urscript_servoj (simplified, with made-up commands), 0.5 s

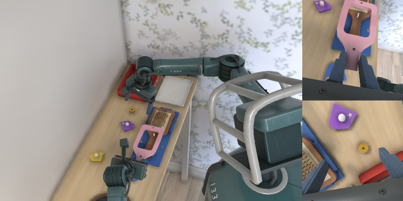R joints 75 53 -76 79 -101 79 -58, 566 -344 65, 18 5 -98, 98 -13 18, 94. L joints 42 14 -50 103 -120 71 -20, 431 -97 85, 11 -73 -68, -99 -14 -1, 23. Torso joints 370. Base. Camera 21 513 1170, 34 -59 -73, -89 -45 -4
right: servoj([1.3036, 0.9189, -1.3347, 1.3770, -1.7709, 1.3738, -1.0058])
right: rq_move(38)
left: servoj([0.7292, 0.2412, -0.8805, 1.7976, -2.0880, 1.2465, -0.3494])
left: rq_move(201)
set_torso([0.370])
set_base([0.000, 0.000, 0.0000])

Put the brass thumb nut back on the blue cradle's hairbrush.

right: servoj([1.3640, 0.6635, -1.3885, 0.9221, -1.7205, 1.5044, -1.6063])
left: servoj([0.8448, -0.0823, -0.9945, 1.4299, -2.2018, 1.1410, -0.3308])
left: rq_move(255)
